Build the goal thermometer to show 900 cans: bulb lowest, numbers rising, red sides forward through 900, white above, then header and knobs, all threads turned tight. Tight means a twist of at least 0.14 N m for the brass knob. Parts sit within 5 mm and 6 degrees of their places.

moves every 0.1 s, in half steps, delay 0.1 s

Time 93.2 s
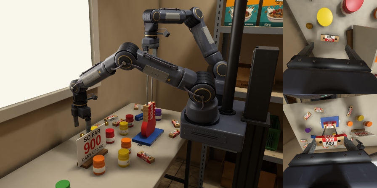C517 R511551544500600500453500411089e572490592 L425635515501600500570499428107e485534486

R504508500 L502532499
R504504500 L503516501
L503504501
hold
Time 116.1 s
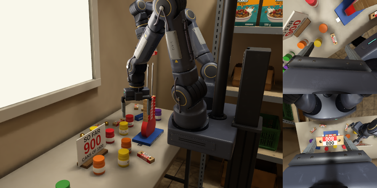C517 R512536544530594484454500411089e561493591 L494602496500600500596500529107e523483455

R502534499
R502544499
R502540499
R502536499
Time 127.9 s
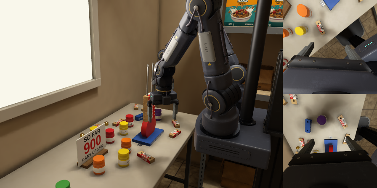C517 R532602589500600500592500460107e590492576 L524604488500600500596500529107e549483445

L541526591500478500500
L545532605500470500500
L548534610502466499500
L549538609502464499500
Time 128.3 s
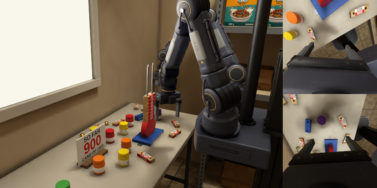C517 R532602589500600500592500460107e590492576 L533610508500600499589500545107e544485464

L550542611500464500500
L547548608500464500500
L546554607502464499500
L542560597503468501500
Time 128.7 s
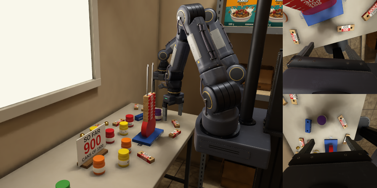C517 R532602589500600500592500460107e590492576 L543620532500600499574501567107e548492491

L536564585503474501500
L527566565502484499500
L518562545
L508546523502498499500
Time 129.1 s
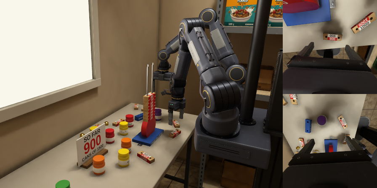C517 R532602589500600500592500460107e590492576 L550634548500600499563501578107e554504511

L504534509
L500516500
hold
L501498497
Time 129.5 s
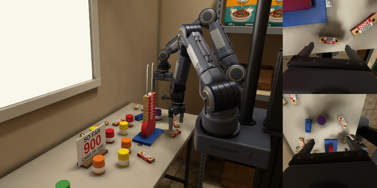C517 R532602589500600500592500460107e590492576 L550640550500600499562500578107e554510517

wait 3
L500498496
L499498494
hold
hold
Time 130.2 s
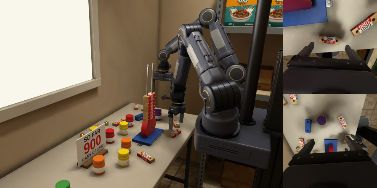C517 R532602589500600500592500460107e590492576 L551640550500600500562500578107e554510517

hold
L498514501
L496532502
L497546499
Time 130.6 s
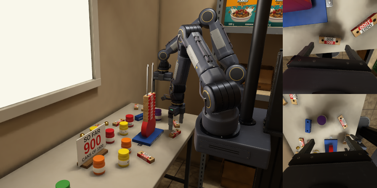C517 R532602589500600500592500460107e590492576 L550642550500600500562500578107e554511517

L499552498
L499546498
L499534498
L499516498
